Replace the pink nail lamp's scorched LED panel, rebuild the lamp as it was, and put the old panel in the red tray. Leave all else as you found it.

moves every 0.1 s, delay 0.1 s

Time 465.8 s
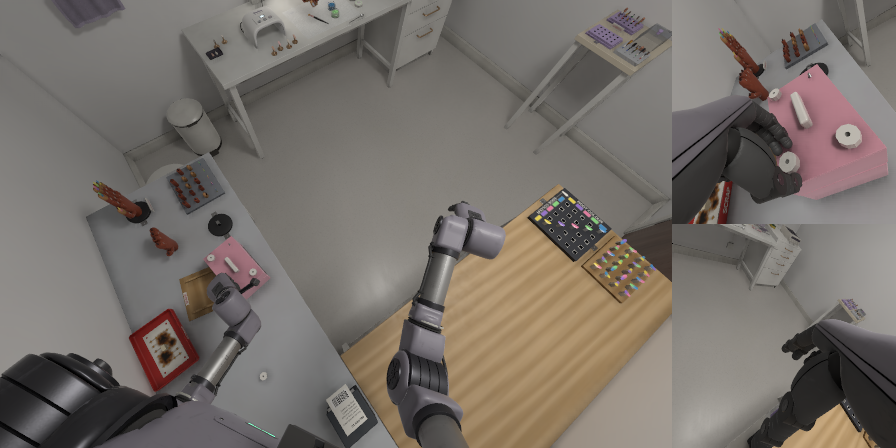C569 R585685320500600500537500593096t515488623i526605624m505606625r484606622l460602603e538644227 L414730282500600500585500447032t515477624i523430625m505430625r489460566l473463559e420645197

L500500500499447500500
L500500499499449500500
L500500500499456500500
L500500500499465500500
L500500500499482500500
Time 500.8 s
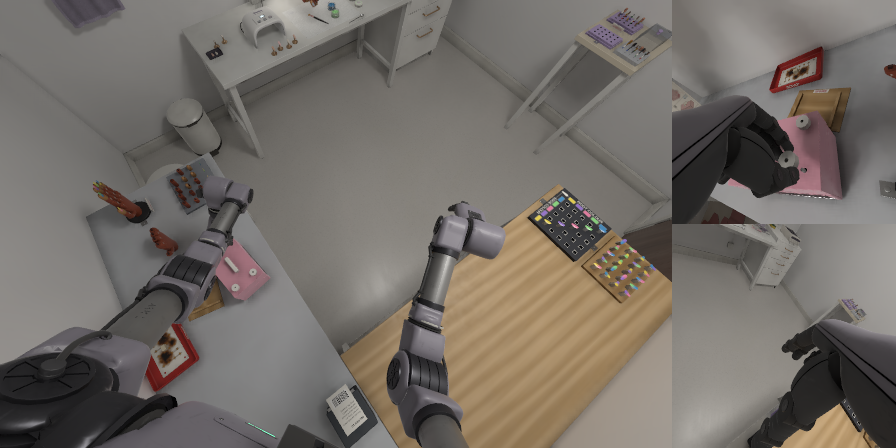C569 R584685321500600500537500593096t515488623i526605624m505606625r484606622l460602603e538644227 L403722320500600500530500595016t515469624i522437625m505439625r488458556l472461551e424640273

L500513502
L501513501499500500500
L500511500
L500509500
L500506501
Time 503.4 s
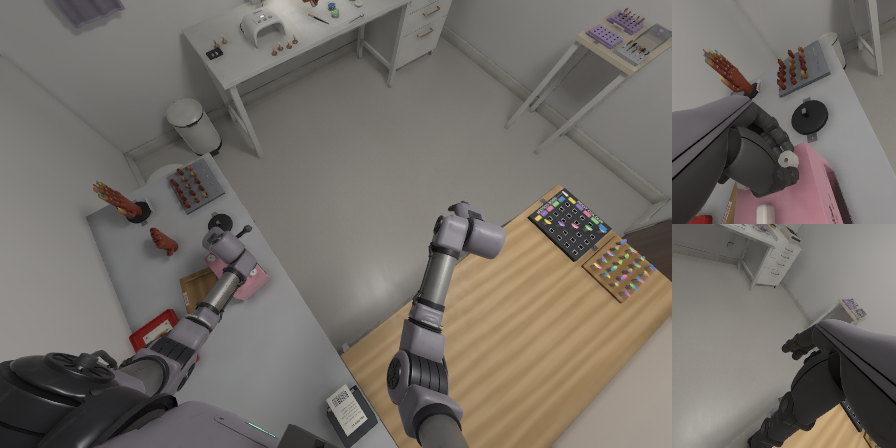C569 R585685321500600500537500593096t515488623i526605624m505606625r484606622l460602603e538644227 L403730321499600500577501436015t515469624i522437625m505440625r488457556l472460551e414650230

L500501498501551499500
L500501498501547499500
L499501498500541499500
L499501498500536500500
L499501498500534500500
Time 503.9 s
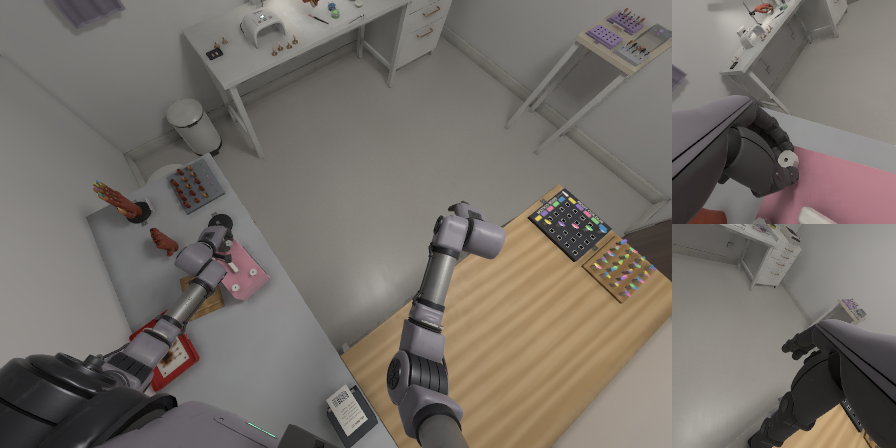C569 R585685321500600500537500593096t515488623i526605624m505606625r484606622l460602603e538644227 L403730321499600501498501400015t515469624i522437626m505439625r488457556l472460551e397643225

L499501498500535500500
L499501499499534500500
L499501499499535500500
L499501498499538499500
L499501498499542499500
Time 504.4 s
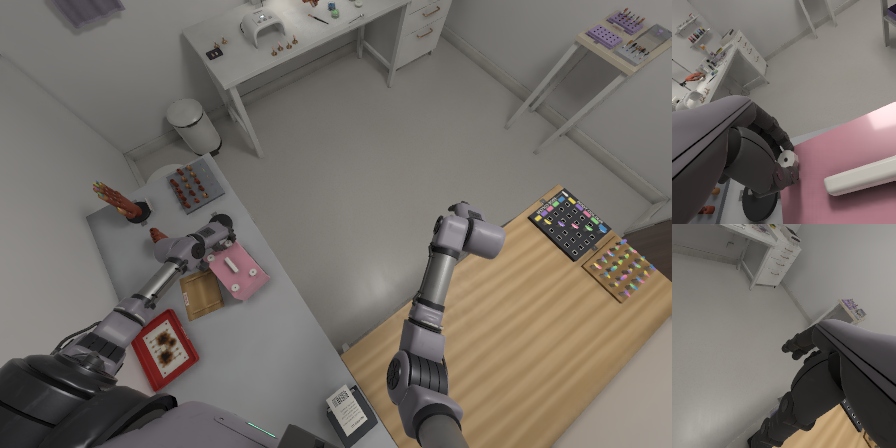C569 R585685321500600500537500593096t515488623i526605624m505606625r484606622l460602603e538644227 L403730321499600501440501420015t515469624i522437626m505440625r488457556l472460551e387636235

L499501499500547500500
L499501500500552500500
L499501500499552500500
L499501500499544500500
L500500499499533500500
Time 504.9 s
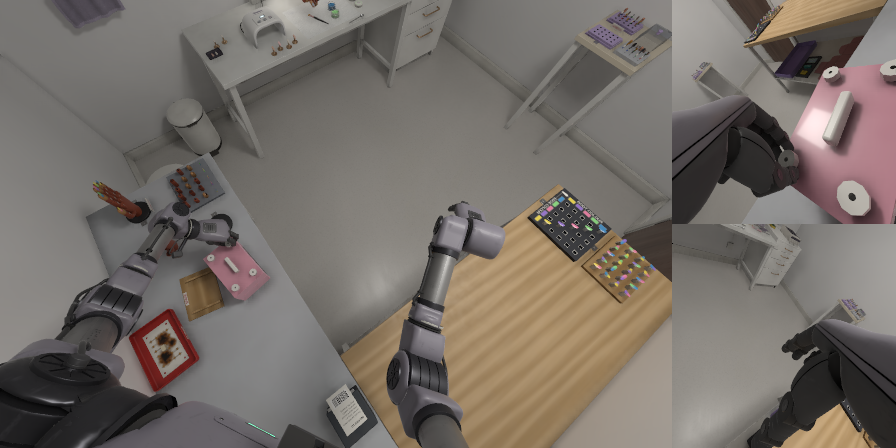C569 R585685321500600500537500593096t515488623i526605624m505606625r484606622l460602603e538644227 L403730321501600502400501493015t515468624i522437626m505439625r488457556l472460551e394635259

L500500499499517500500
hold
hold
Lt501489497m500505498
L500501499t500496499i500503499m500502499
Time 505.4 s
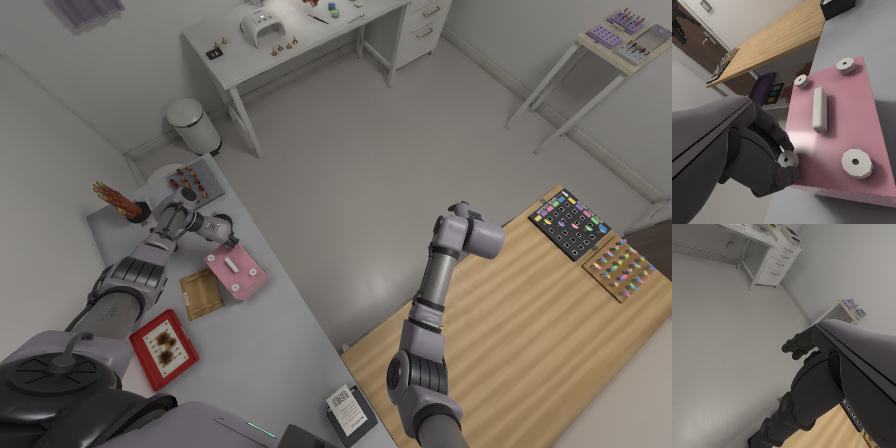C569 R585685321500600500537500593096t515488623i526605624m505606625r484606622l460602603e538644227 L403730321501600501403501523015t515468624i522437626m505439625r488457556l472460551e402634270

Lt500501500i500499500m500499500
hold
Li500499500m500499500
L500501499500498500500t500501500i500499500m500499500
L500500500499486500500t500502500i500498500m500498500
L500500500499472501500t500506500i501495500m500493500r500501502l500501502
L501499499500460501500t500507500m500493500r500501505l500501504
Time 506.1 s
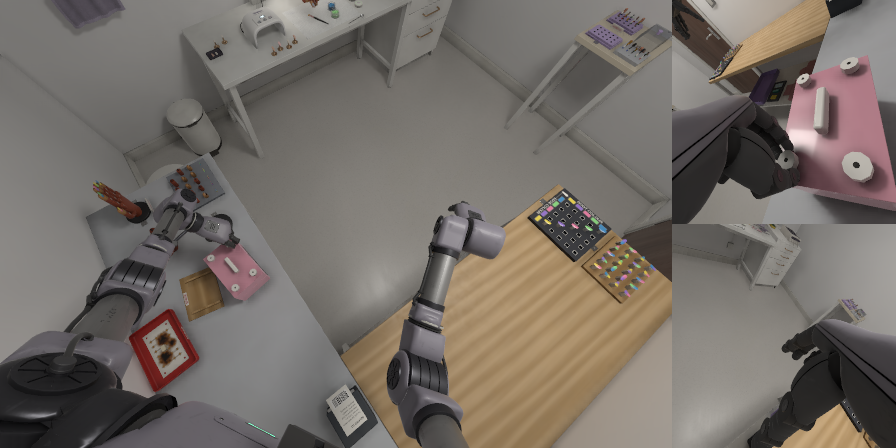C569 R585685321500600500537500593096t515488623i526605624m505606625r484606622l460602603e538644227 L403730321501600500401501515021t515471624i522435626m505437625r488457556l472460551e400634267

L502499499500453500500t500504500r500501505l501502505
L502499500500450500500r500501505l500502505
L501499501501452500500r500501505l500501504
L502499501502456500500r500501504l500500503
L501499500502459500500r500501503
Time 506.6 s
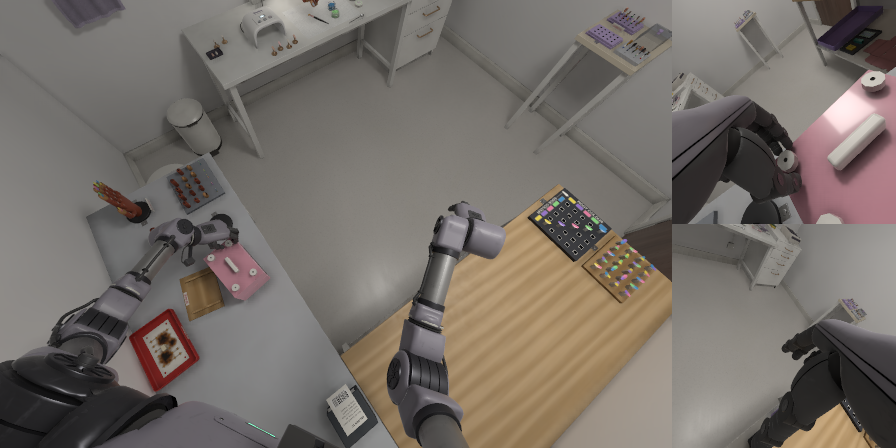C569 R585685321500600500537500593096t515488623i526605624m505606625r484606622l460602603e539643227 L403730321499600498421498438032t515477624i523430626m505430625r489459563l473462558e386635243

L501499501501462500500l500500501
L501499502501464500500
L501499502502464500500
L501499501502464500500
L501500500501462500500
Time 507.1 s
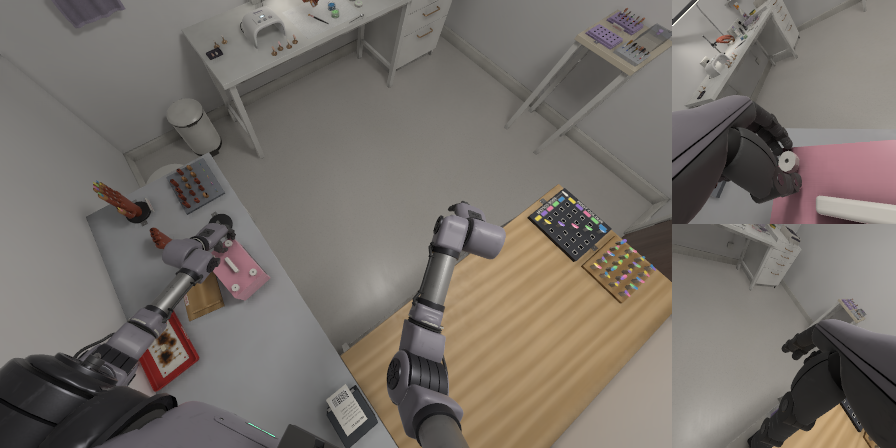C569 R585685321500600500537500593096t515488623i526605624m505606625r484606622l460602603e538644227 L403730321500600499480499402032t515476624i523430626m505430625r489460566l473462559e394641228

L501500501501460501500
L500500501500456501500
L500500502500451501500
L500500502501448501500
L499499501500448501500
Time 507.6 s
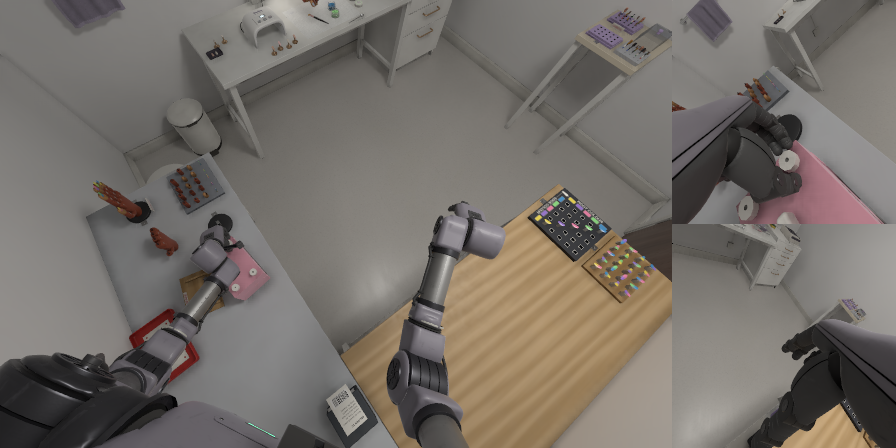C569 R584685321500600500537500593096t515488623i526605624m505606625r484606622l460602603e538644227 L403730321501600499555499417032t515476624i523430626m505430625r489460566l473462559e408648227

L499499500500447501500
L500499501500448501500
L500500500499448500500
L500499500499448500500
L500499500499448501500
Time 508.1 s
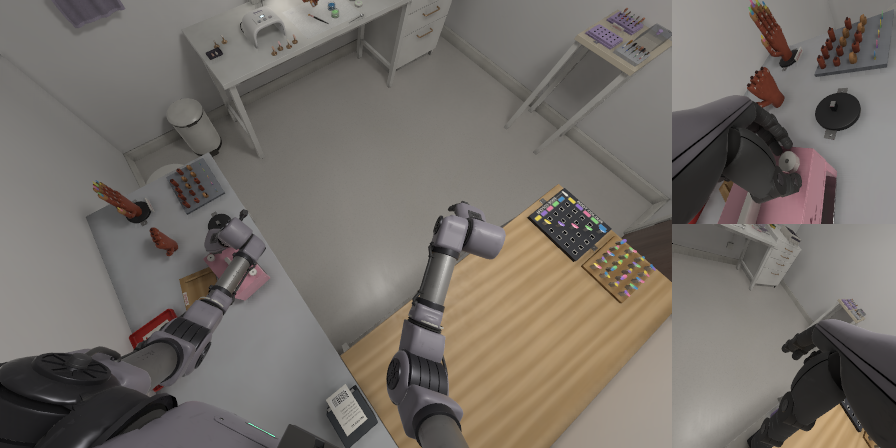C569 R585685321500600500537500593096t515488623i526605624m505606625r484606622l460602603e538644227 L403730321501600501600499497032t515476624i523430626m505430625r489460566l473462559e423651244

L500499500499448501500
L500499501499452500500
L500498501499460500500
L500499499499473500500
L500499499
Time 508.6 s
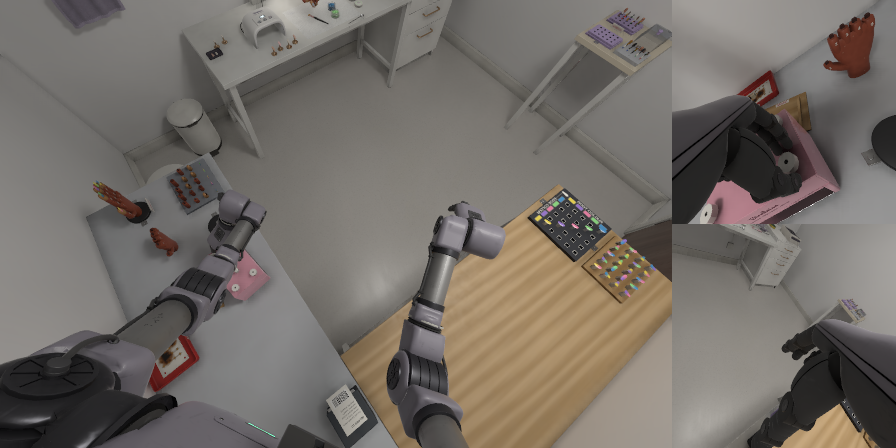C569 R584685321500600500537500593096t515488623i526605624m505606625r484606622l460602603e538644227 L403730321500600501566499575032t515476624i523430626m505430625r489460566l473462559e429643268

hold
hold
hold
hold
Lt500498500i500503500m500502500
Lt500495500i499506500m500505500
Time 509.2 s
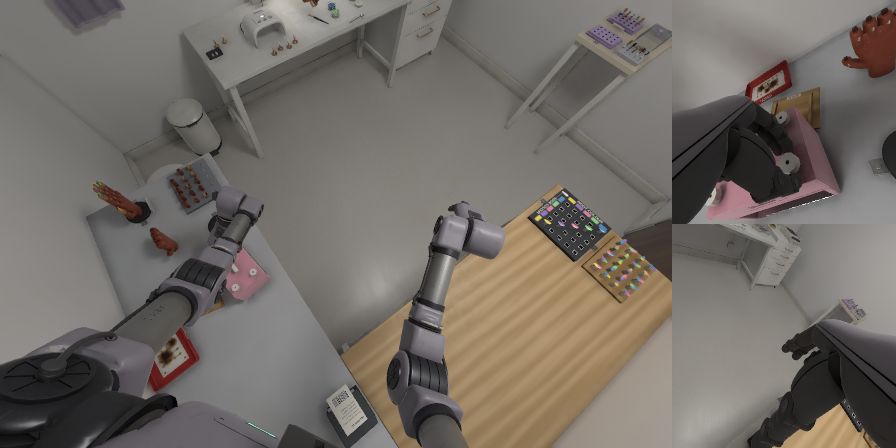C569 R585685321500600500537500593096t515488623i526605624m505606625r484606622l460602603e538644227 L403730320500600500558500581032t515476624i523430626m505430625r489460566l473462559e429642271

Li499506500m500505500
Lt500496500i499507500m500505500
Lt500501500i499507500m500505500
Li499507500m500505500
Li500502499m500505500
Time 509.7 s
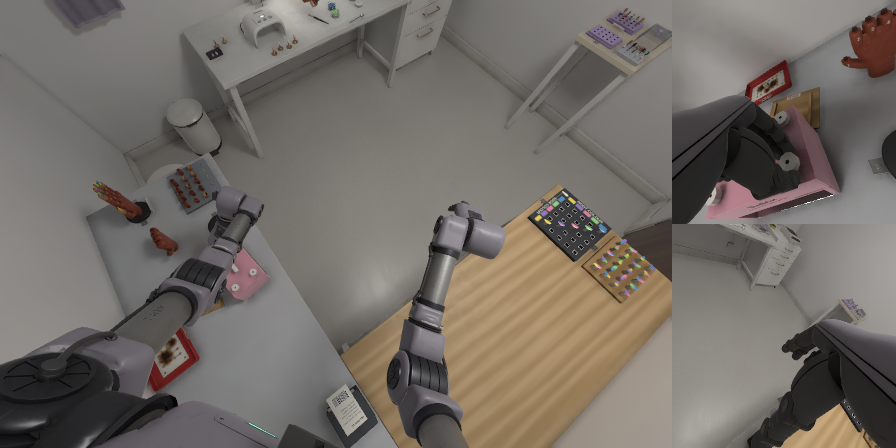C569 R585685321500600500537500593096t515488623i526605624m505606625r484606622l460602603e538644227 L403730321500600500558500581020t515474625i522439626m505437625r489460566l473462559e429642271

Lm500505500
Lm500505500
Lt500496499i500504499m500502499
Lt501490498i499506499m500503498r500500499l500500499
Lt501485497i499509498m500506497r500500497l500500497
L501500501500503500500t501487497i499508498m500506497
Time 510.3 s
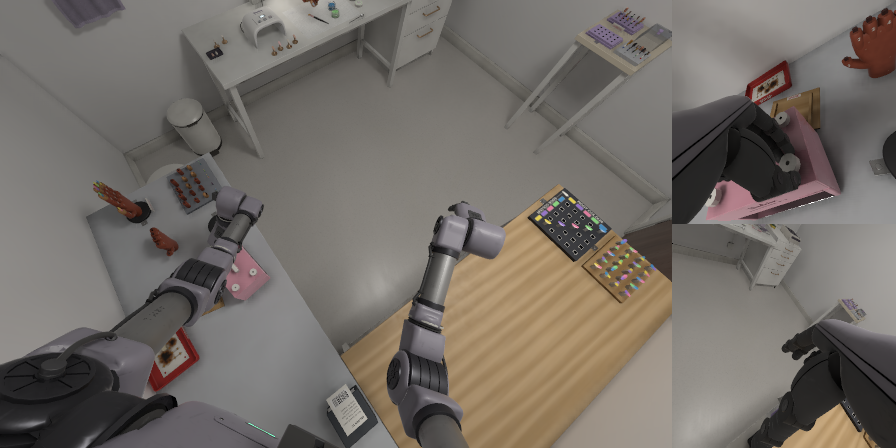C569 R585685321500600500537500593096t515488623i526605624m505606625r484606622l460602603e538644227 L403730320500600500558500581018t515474624i522441625m505441626r489460566l473462559e429642271

L500500501500515500500m500507497r500500497
L500501501500529499500i499509497r500500497l500500498
L500501501500540500500t501488497l500500498
L500501501500547500500t501486496i499510496m500508496r500500497l500500498
L501501501501551500500r500499497l500499498
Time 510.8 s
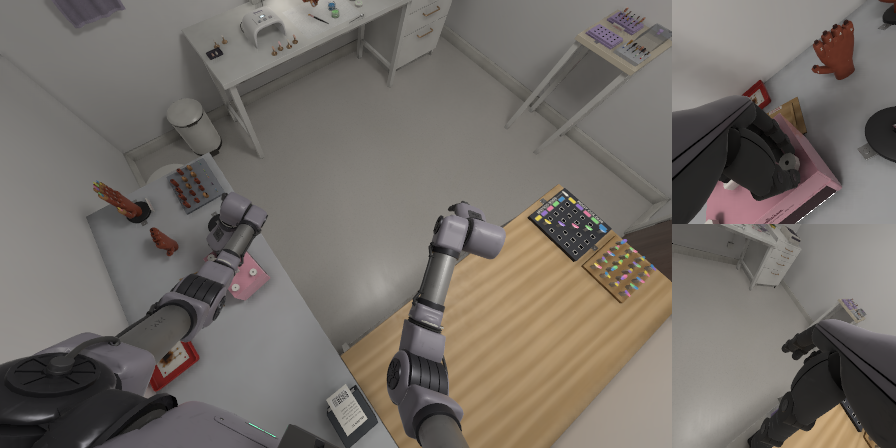C569 R584685321500600500537500593096t515488623i526605624m505606625r484606622l460602603e538644227 L402730321500600500584500554016t515472624i521441626m505441625r489460561l473462555e428647261

L501500501501551500500m500507497l500499498
L501500500501551500500i499509497r500499498l500499498
L501500500501551500500
L501500500500553500500r500499498l500499498
L501500500500552499500
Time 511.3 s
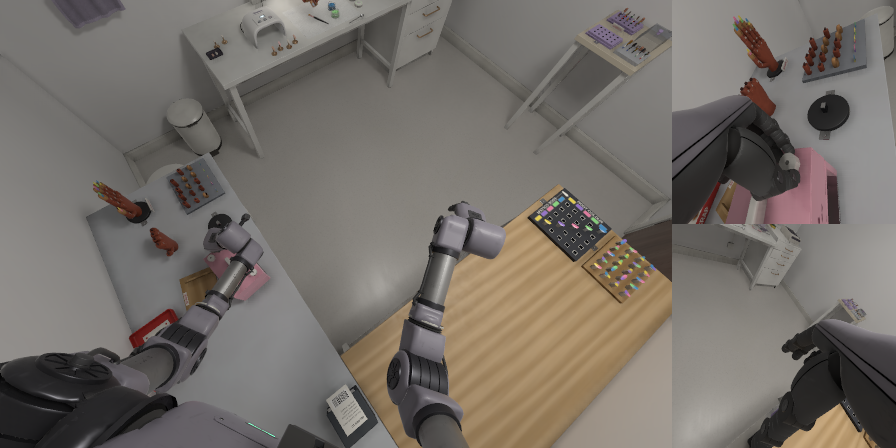C569 R585685321500600500537500593096t515488623i526605624m505606625r484606622l460602603e538644227 L403730321500600500593500463016t515472624i522441626m505441625r488459557l473461552e419651236

L501500500501553499500
L501500499501551499500
L501500499501547499500
L500500499500543499500
L500500499500539499500
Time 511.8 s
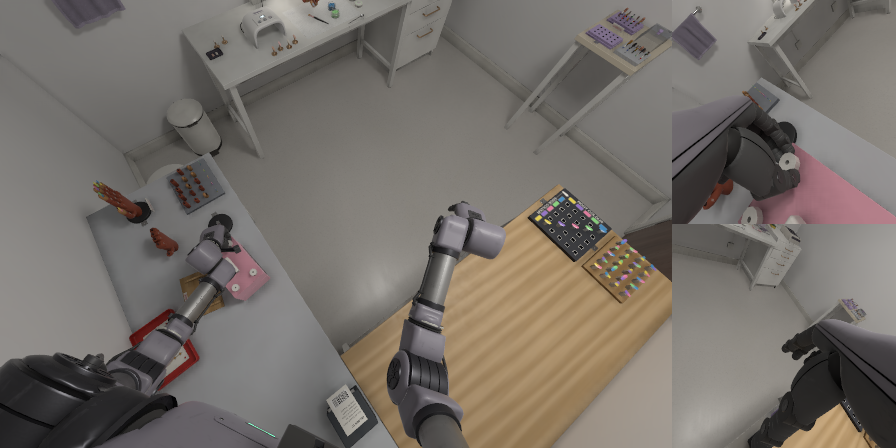C569 R584685321500600500537500593096t515488623i526605624m505606625r484606622l460602603e539644227 L403730321500600500526500403016t515472624i522441626m505441625r488458556l472460551e402645225

L500500499500537500500
L499500498500536500500
L500501498500536500500
L499501498499536500500
L499500498499536500500
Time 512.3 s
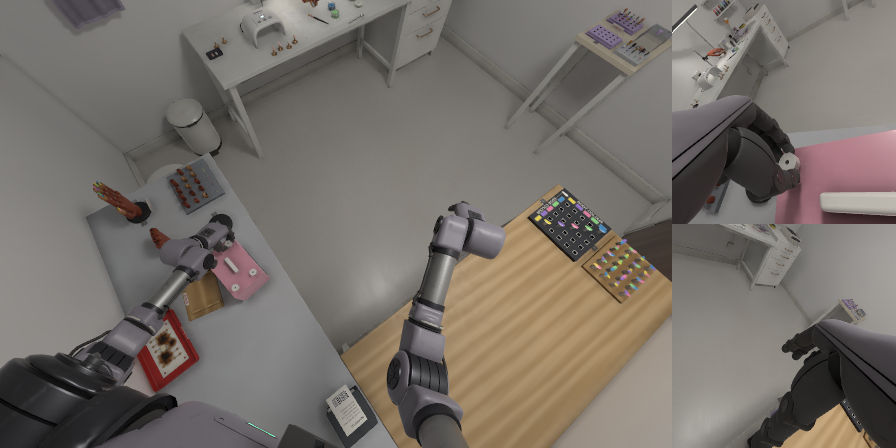C569 R585685321500600500537500593096t515488623i526605624m505606625r484606622l460602603e538644227 L403730321499600501458500409016t515472624i522441626m505441625r488458556l472460551e390639231

L499501498499539499500
L499500499499543499500
L499500499499549500500
L499500499499550500500
L499500499499547500500
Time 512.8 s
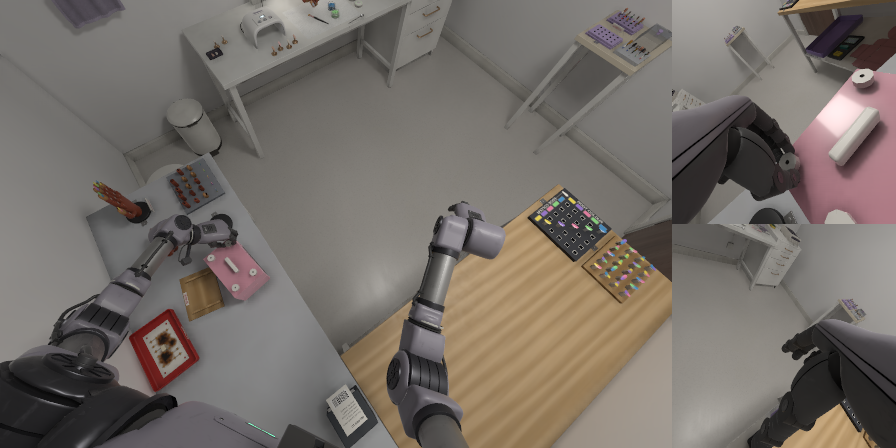C569 R585685321500600500537500593096t515488623i526605624m505606625r484606622l460602603e538644227 L404730321499600501407500464016t515472624i522441626m505442625r488458556l472460551e388635249

L498500499499541500500
L499500499498527500500
L499500499498512501500
hold
Lt500489497m500504498r500499500l500499500
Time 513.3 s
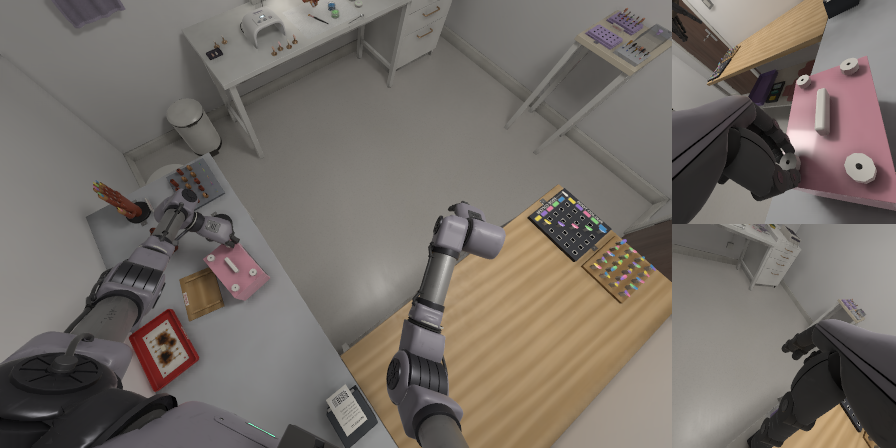C569 R585685321500600500537500593096t515488623i526605624m505606625r484606622l460602603e538644227 L404730321501600501402500522016t515472624i522440626m505442625r488458556l472460551e401635268

Lt499490498i499509497
Lt500495499i500504499m500502499
Lt501500500i500499500m500501500r500501500l500501500
Lt501500500m500500499
Lt500501500i500499500m500499500
hold
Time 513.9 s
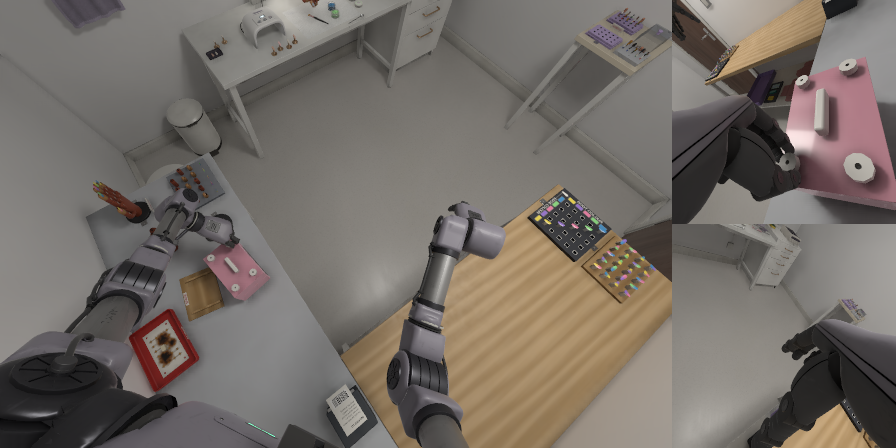C569 R585685321500600500537500593096t515488623i526605624m505606625r484606622l460602603e538644227 L403730321500600500402500522019t515474624i522439626m505440625r488458556l472461551e401635268

Lt500502500i500499500m500499500
L499500500500491500500t500505500i501494500m500495500r500500501l500500501
L500500500500478500500t500506500i501489499m500488499r500501505l500501504
L500500499500465500500t500504500i501492499m500490500l500501504
L501500500500455500500t500501500i500496500m500495500r500501505l500501505
L501500500500450499500t500498500r500501505l500501505
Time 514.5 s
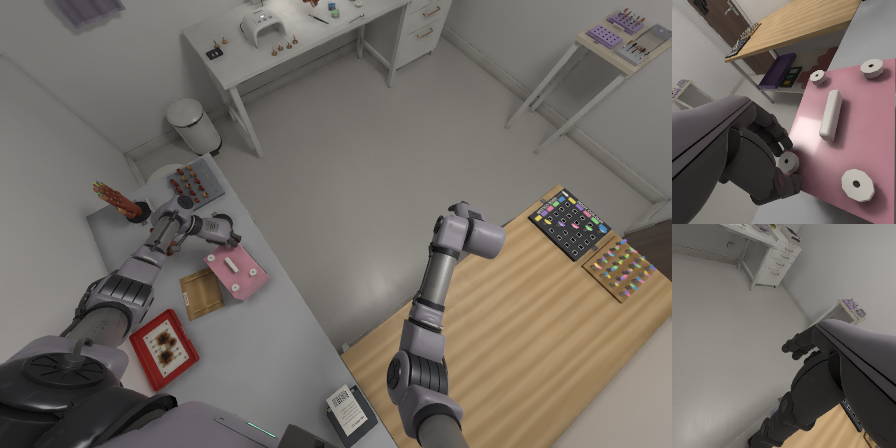C569 R585685321500600500537500593096t515488623i526605624m505606625r484606622l460602603e538644227 L403730321499600500400499493034t515479624i523430625m505430625r488459560l473461554e394635259

L501500500501451499500t500497500i500501500r500501505
L501500500501455500500
L501500500501459500500t500499500l500500501
L501499501502463500500
L501499501502464500500
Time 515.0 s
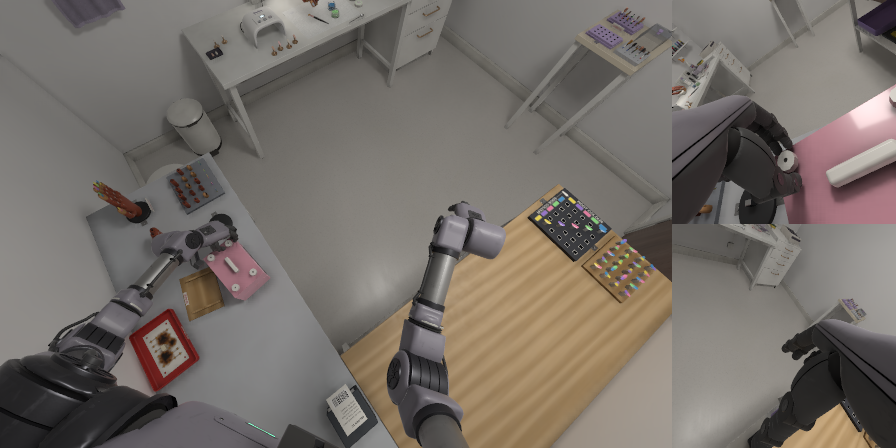C569 R585685321500600500537500593096t515488623i526605624m505606625r484606622l460602603e538643227 L403730321499600498440498420032t515476624i523430625m505430625r489460566l473462559e387636236

L501499501501464500500
L501500501501465500500
L501500501501463500500
L501500500501460500500
L501500501501458501500
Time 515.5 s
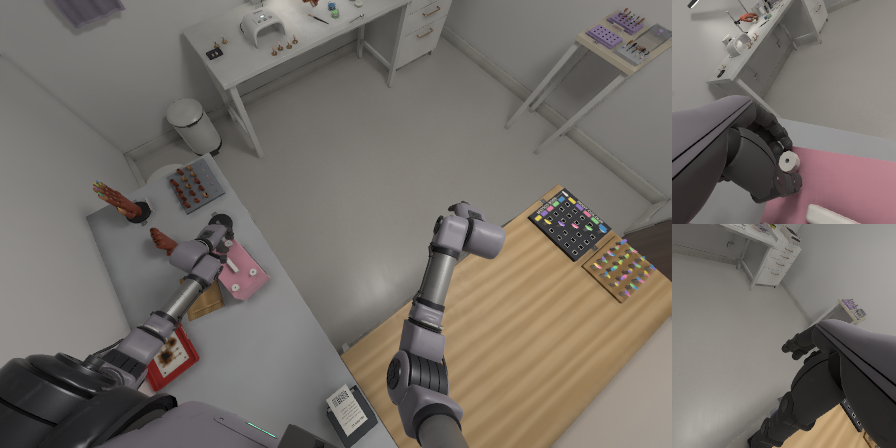C569 R584685321500600500537500593096t515488623i526605624m505606625r484606622l460602603e538644227 L403730321500600499501499400032t515477624i523430625m505430625r489460566l473462559e397643226

L500501501500454501500
L500500502500450501500
L500500501500448501500
L500499500500447501500
L500499500500447501500
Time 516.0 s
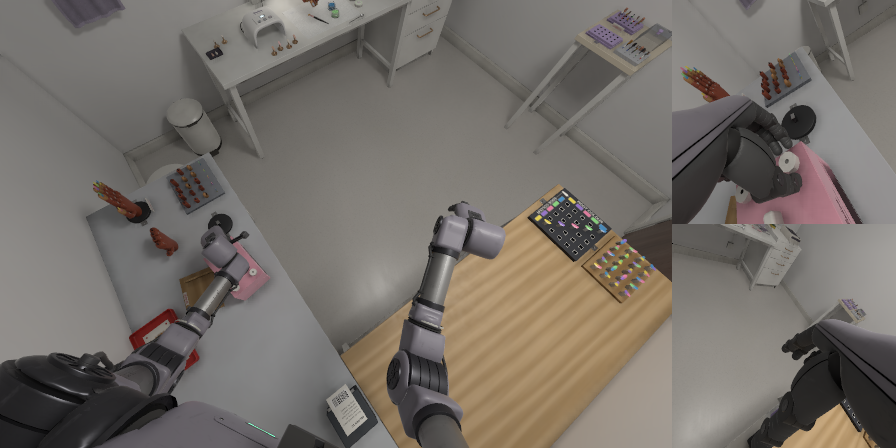C569 R585685321500600500537500593096t515488623i526605624m505606625r484606622l460602603e538644227 L403730321501600500577499436032t515477624i523430625m505430625r489460566l473462559e413649230

L500500501500448501500
L500500500499449500500
L500499500499448500500
L500499500499447500500
L501499500499450500500
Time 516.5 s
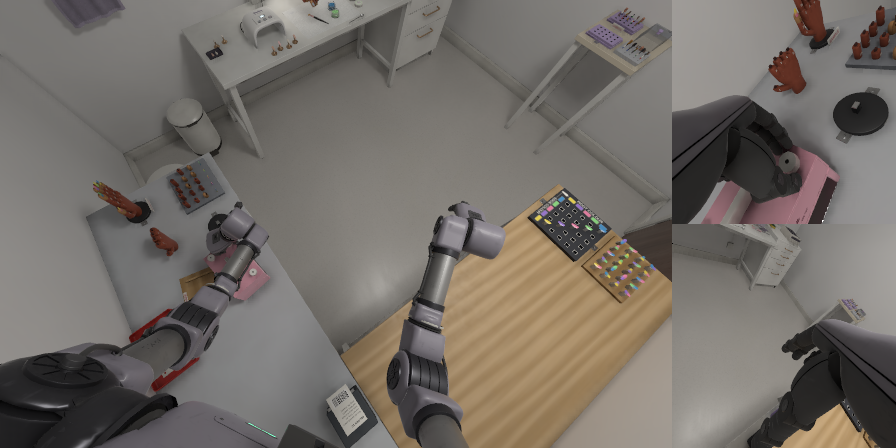C569 R585685320500600500537500593096t515488623i526605624m505606625r484606622l460602603e538644227 L403730321501600501596499527032t515477624i523430625m505430625r489460566l473462559e426649252

L500499499498456500500
L500499500498465500500
L500499500499480500500
hold
hold
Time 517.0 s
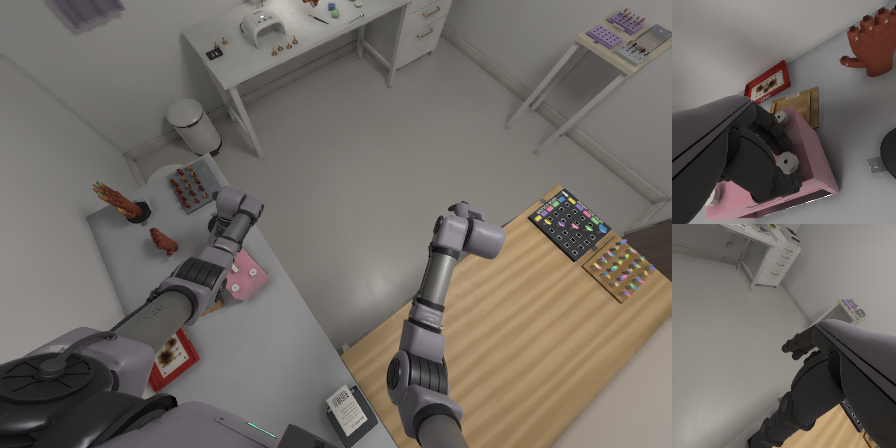C569 R584685321500600500537500593096t515488623i526605624m505606625r484606622l460602603e538644227 L403730321500600500557499582032t515477624i523430625m505430625r489460566l473462559e429642272

L501499500
hold
hold
Lt500498500i500502500m500502500
Lt500495500i500505500m500505500
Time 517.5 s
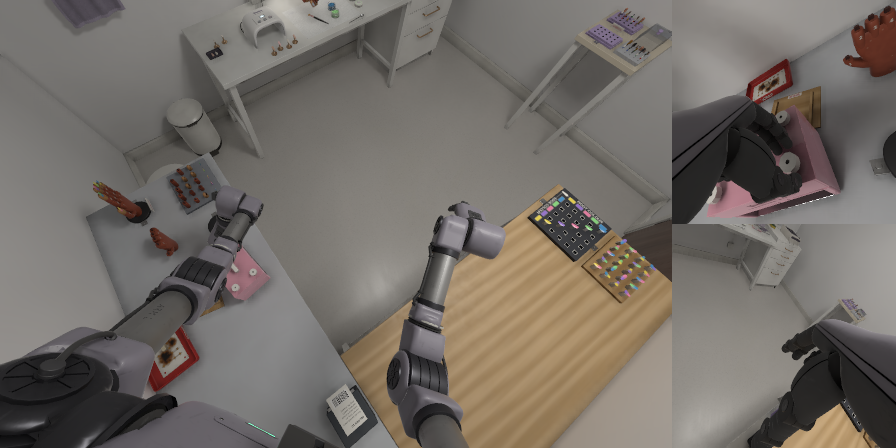C569 R585685321500600500537500593096t515488623i526605624m505606625r484606622l460602603e538644227 L403730321500600500557500582032t515477624i523430625m505430625r489460566l473462559e429642272

Lm500505500
Lt500496500i500505500m500505500
Lt500496500i500505500m500505500
Lt500501500i500505500m500505500
Li500505500m500505500
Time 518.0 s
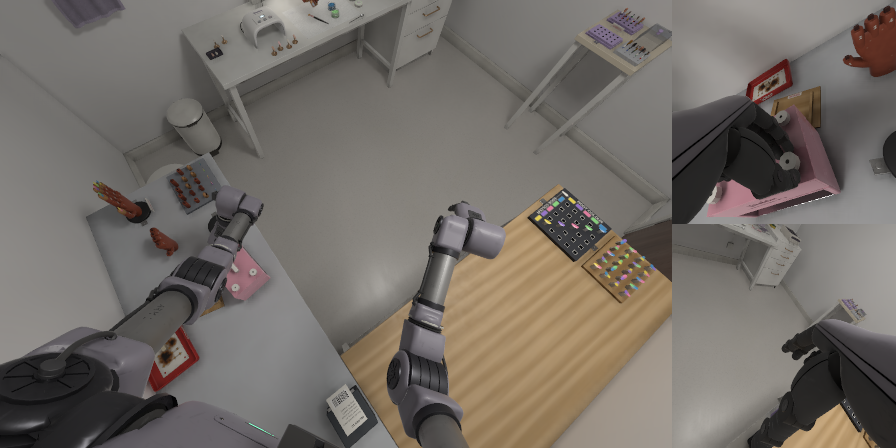C569 R585685321500600500537500593096t515488623i526605624m505606625r484606622l460602603e538644227 L403730321500600500557500582020t515472625i522437625m505437625r489460566l473462559e429642272

Li500500499m500505500
Li500499500m500505500
Lt500494499i500503499m500502499
Lt501489498i499507499m500503498r500500498l500500498
Lt500491498i500506499r500500497
L500500501500503500500t501491498m500504498l500500497
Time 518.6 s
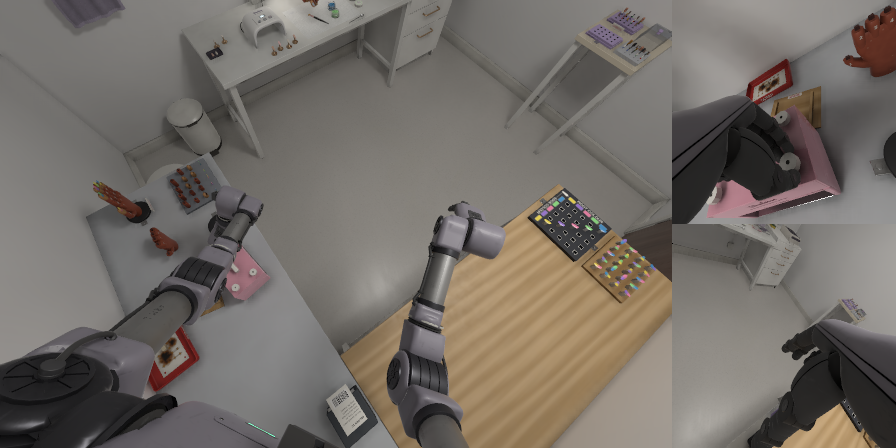C569 R585685321500600500537500593096t515488623i526605624m505606625r484606622l460602603e538644227 L403730320500600500557500582017t515472624i522439625m505441626r489460566l473462559e429642272

L500500501500515500500i500506498m500505497r500500497
L499500501500529500500t501491498r500500497l500500498
L499500501501541500500l500500498
L500500501501548500500m500504498r500500497l500500498
L500500501501551500500
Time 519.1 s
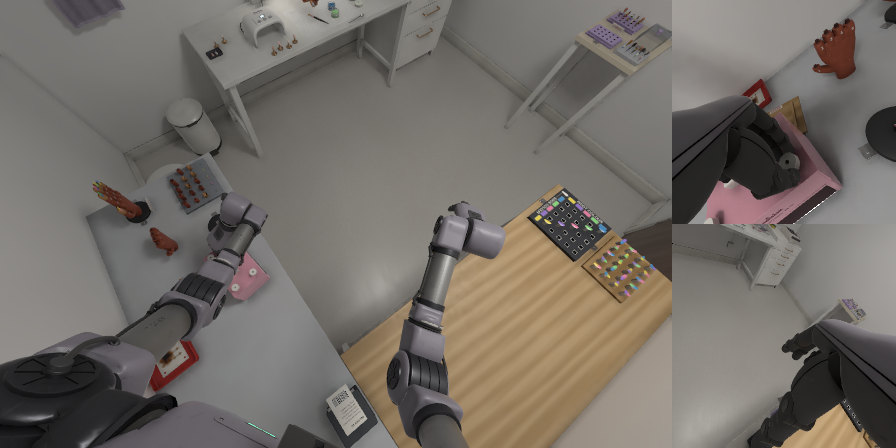C569 R585685321500600500537500593096t515488623i526605624m505606625r484606622l460602603e538643227 L403730321501600500584500555016t515471624i522439625m505441625r489460561l473462555e428646261

L500500501500551500500t501489497i499507498m500505498r500499497l500499498
L501500501501550500500t501487497m500506498l500499498
L501500501501552500500t501486496i499508498r500499498l500499498
L501500500501552500500r500499499l500499498
L500500500501551500500t501487496r500499499
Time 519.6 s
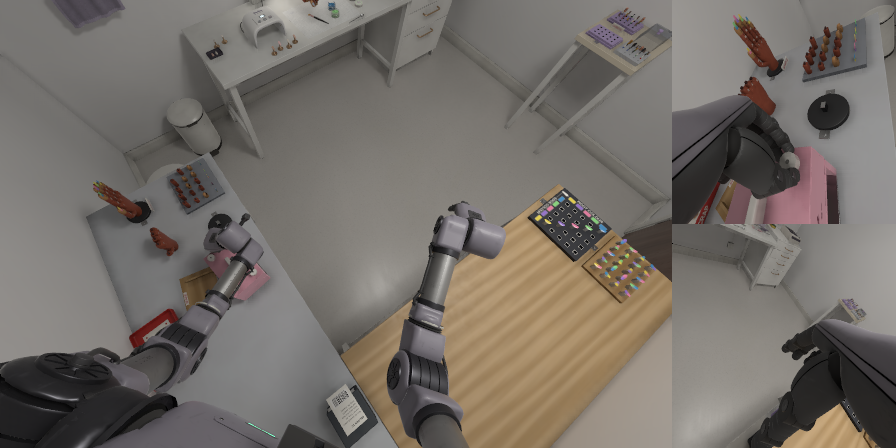C569 R585685320500600500537500593096t515488623i526605624m505606625r484606622l460602603e538643227 L403730321500600499593500464016t515470624i522439626m505441625r488459557l473461552e419651237

L501500500500551499500r500498499l500499499
L501500500500550499500
L501500500501546499500
L501500500501542499500
L500500500500540499500
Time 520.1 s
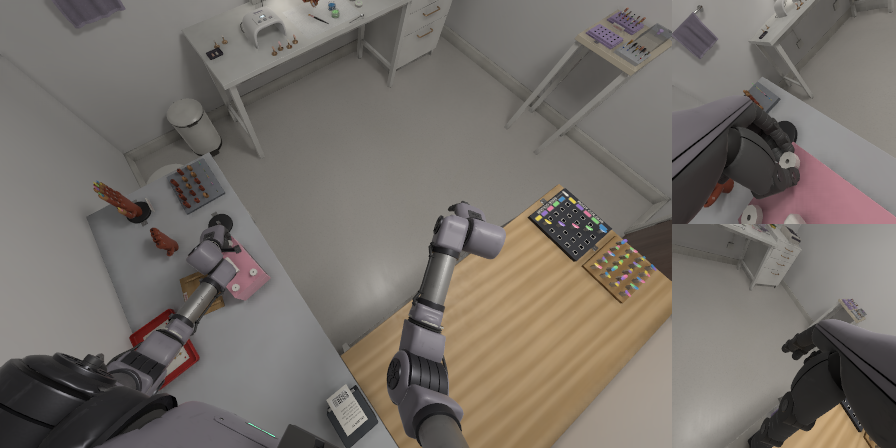C569 R584685321500600500537500593096t515488623i526605624m505606625r484606622l460602603e539643227 L403730321499600500527500404016t515470624i522439626m505440626r488457556l472460551e403645225

L500500500500537500500
L500500499500536500500
L500501499499535500500
L500501499499535500500
L500500499499536500500
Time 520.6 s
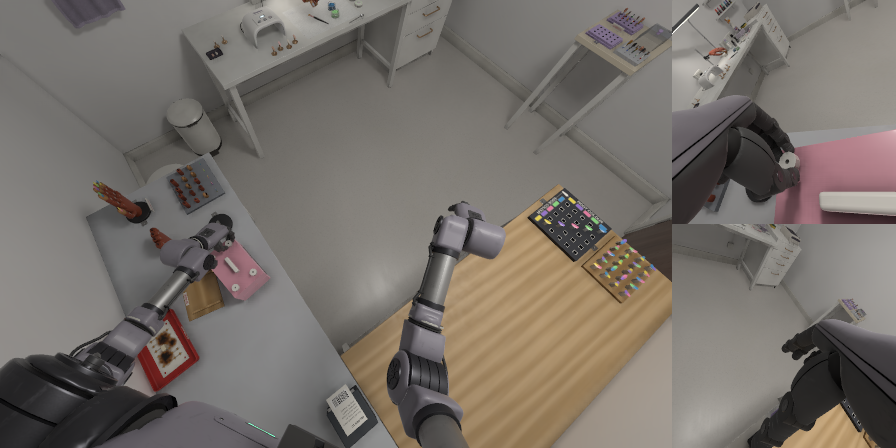C569 R585685321500600500537500593096t515488623i526605624m505606625r484606622l460602603e538644227 L403730321499600500459500409016t515470624i522439626m505441625r488457556l472460551e390639231

L500501499499539500500
L500500499499545500500
L500500498499548500500
L500500499499550500500
L500500499498547499500
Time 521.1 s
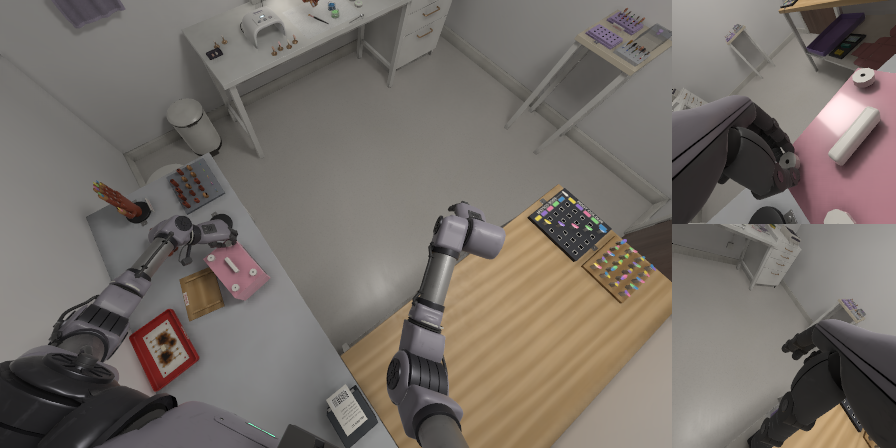C569 R585685321500600500537500593096t515488623i526605624m505606625r484606622l460602603e538644227 L403730321499600501407500462016t516470624i522439626m505441625r488457556l472460551e388635249

L499500499498541500500
L500500499498528500500t500487497i499509497m500505498
hold
L500500499499503501500
hold
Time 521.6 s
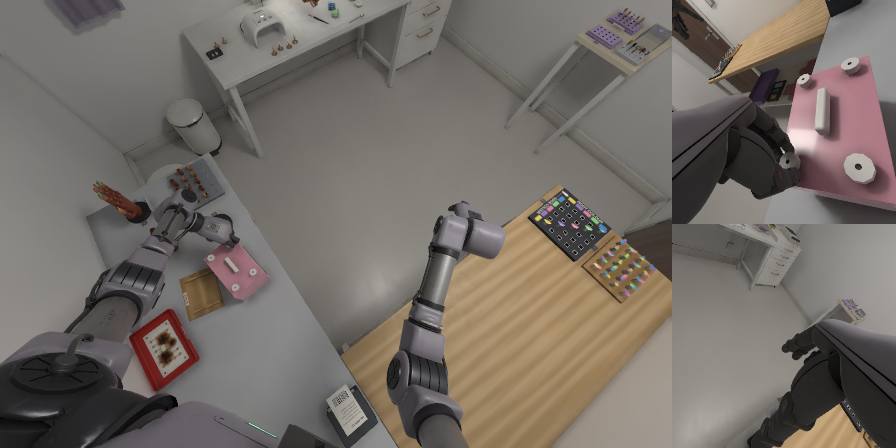C569 R585685321500600500537500593096t515488623i526605624m505606625r484606622l460602603e538644227 L403730321501600501402501520016t516471624i522439626m505441625r488457556l472460551e400635268

hold
Lt500488496
Lt500494499i500504499m500502499
Lt501500500i500499500m500499500
Lt500501500
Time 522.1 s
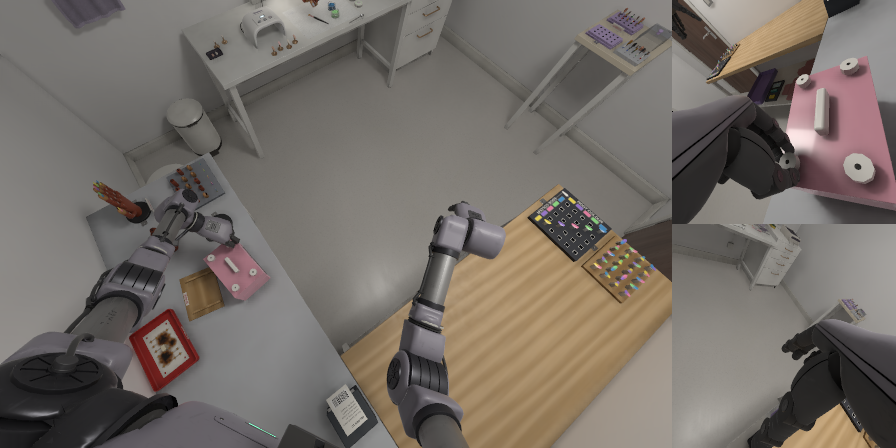C569 R585685321500600500537500593096t515488623i526605624m505606625r484606622l460602603e538644227 L403730321500600501402500521018t515472625i522438626m505440626r488457556l472460551e400635267

Li500499500m500499500
Lt500501500m500499500
L500500499500498500500t500501500i500499500m500498500
L500500500500486500500t500505500i501494500m500494500r500501501l500500501
L500500500500473500500t500507500i501491500m500490500r500502505l500501504
L499500500500460500500t500505500i501493500m500493500r500503506l500501504
L500500500500453500500t500501500r500502507l500501505
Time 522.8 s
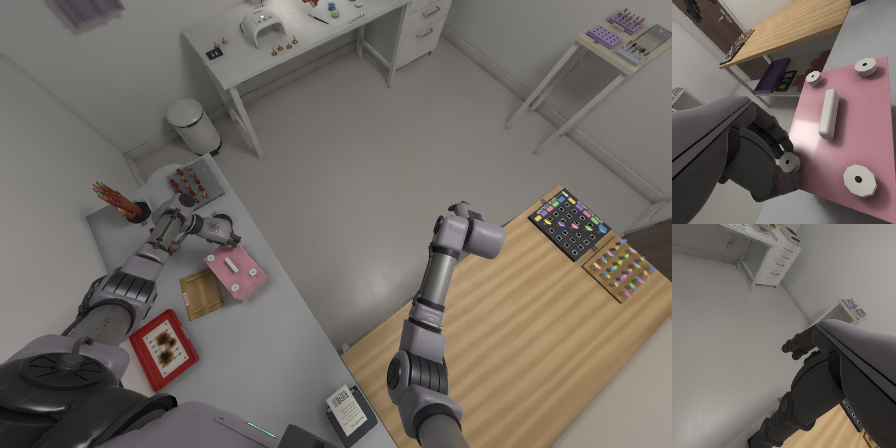C569 R585685321500600500537500593096t515488623i526605624m505606625r484606622l460602603e538644227 L403730321499600500400499501029t515477625i522433626m505433626r488458557l472460552e396635261

L500500500500451499500t500498500r500501505l500501504
L501500500501453499500i500501500r500500504l500501504
L501500500501457500500
L501500500501460500500
L501499502502462500500
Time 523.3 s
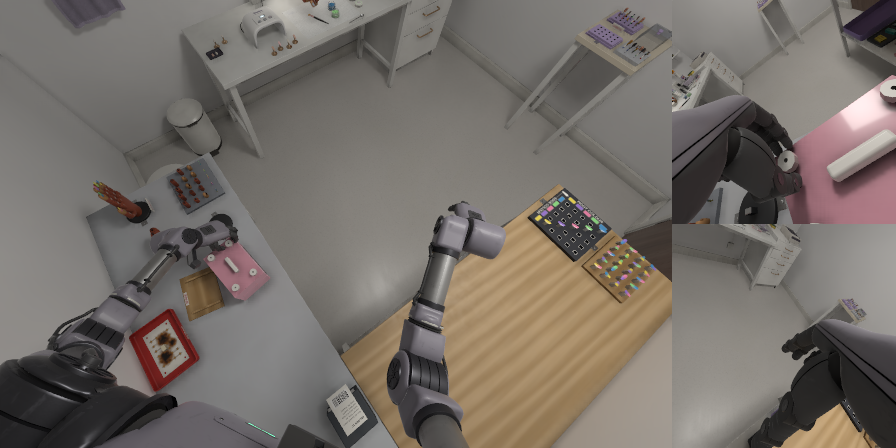C569 R585685321500600500537500593096t515488623i526605624m505606625r484606622l460602603e539644227 L403730320499600498433498426032t515477625i523430626m505430626r489460565l473462559e386636238

L501499502502464500500
L501500501501464500500
L501500501501463500500
L501500501501462501500
L500500501501460501500
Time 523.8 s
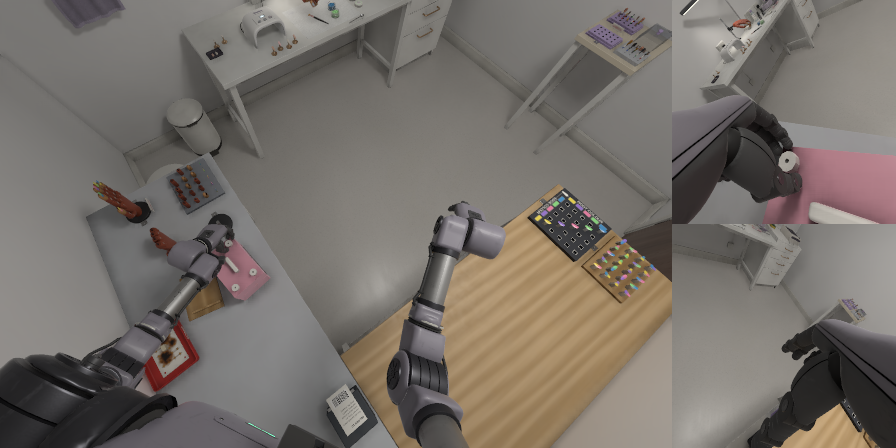C569 R585685321500600500537500593096t515488623i526605624m505606625r484606622l460602603e538644227 L403730321500600499495499400032t515477625i523430626m505430626r489460566l473462559e396642226

L500501501501456501500
L500500501500452501500
L500500501500449501500
L499499501500448501500
L499500501500448501500
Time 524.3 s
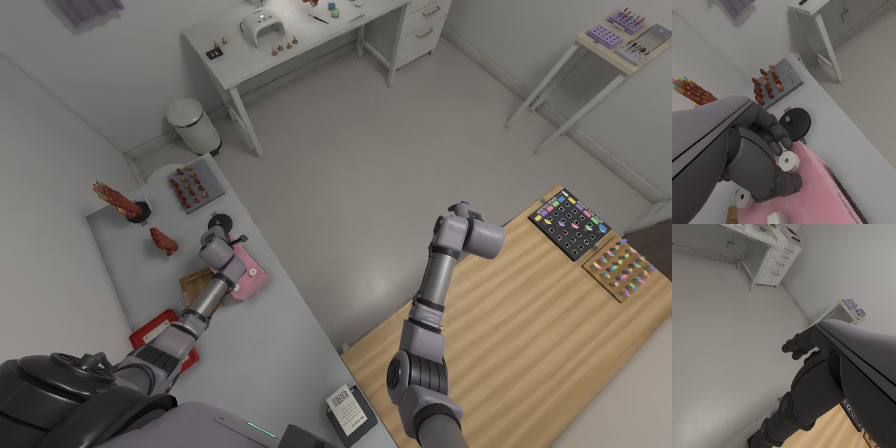C569 R585685321500600500537500593096t515488623i526605624m505606625r484606622l460602603e538644227 L403730321501600499570499429032t515477625i523430626m505430626r489460566l473462559e411649229

L500500501500448501500
L501500500499448500500
L500499500499448500500
L500499500499448501500
L500499500499448501500
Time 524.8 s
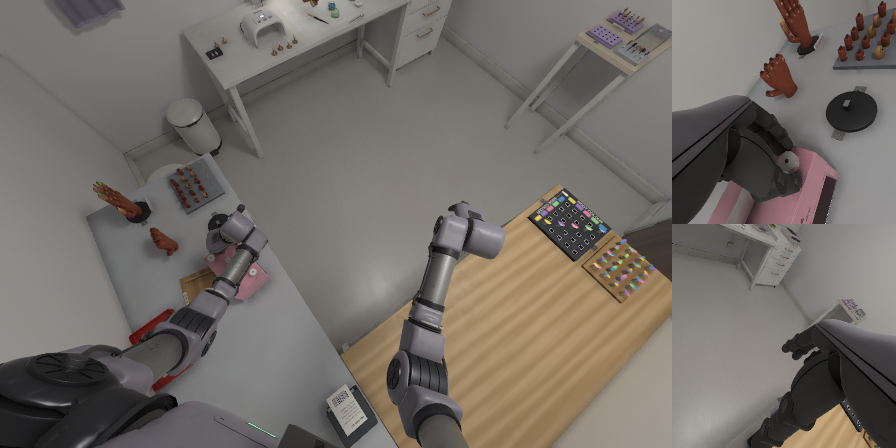C569 R585685321500600500537500593096t515488623i526605624m505606625r484606622l460602603e538644227 L403731321501600501599499516032t515477625i523430626m505430626r489460566l473462559e425650249

L500499500499452500500
L499498500499459500500
L500498499499473500500
L501499499499488500500
hold
